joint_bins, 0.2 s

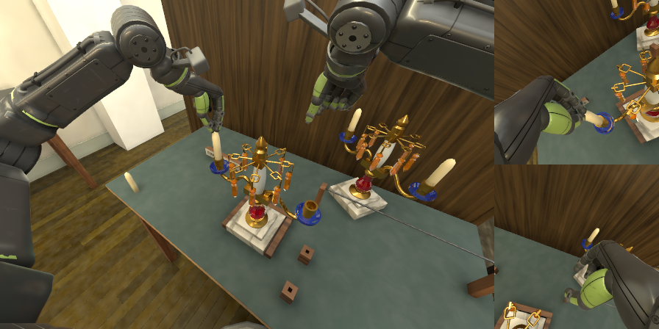R joints 116 24 -84 96 76 -98 104, 518 -52 370, 13 22 -97, 87 -50 0, 19, tips 15 23 124, 15 71 126, 6 43 74, -10 40 66, -22 39 59. L joints 98 52 -67 106 86 -84 32, 488 187 324, -3 -4 -100, -92 39 2, 0, tips 16 -42 124, 24 -51 125, 6 -48 125, -10 -41 61, -21 -40 55. Torso joints 343. Base. Head 12 42. Camera 104 18 568, 73 15 -67, 21 -98 0

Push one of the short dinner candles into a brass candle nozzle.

128 128 128 128 128 128 128 50 128 128 128 128 128 128 128 128 128 128 128 128 128 128 128 127 129 128 131 128 128 130 0 128 126 127 128 129 128 127 129 128 127 127 127 128 128 128 128 128 128 128 128 128
